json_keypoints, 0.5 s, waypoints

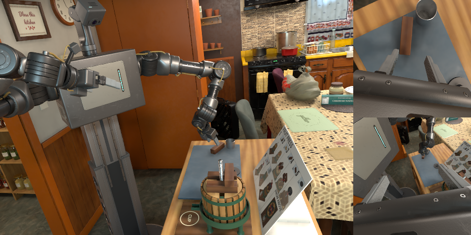R 368 -80 1398, -42 78 -46, 86 50 7, 110. L 185 535 884, -9 47 -88, 100 7 -6, 58. Base. Camera 1137 -316 1546, -78 51 -35, 58 80 -14
{"right": {"points": [418.2, -173.9, 1452.5, 311.7, -112.5, 1393.3, 423.8, -47.2, 1402.0]}, "left": {"points": [195.8, 478.3, 989.1, 224.4, 537.7, 881.5, 146.6, 532.5, 886.3]}, "base": [0.0, 0.0, 0.000]}

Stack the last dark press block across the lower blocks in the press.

{"right": {"points": [418.5, -173.8, 1452.5, 312.0, -112.4, 1393.3, 424.1, -47.1, 1402.0]}, "left": {"points": [173.1, 492.1, 970.8, 200.1, 559.8, 867.8, 123.1, 546.2, 868.3]}}
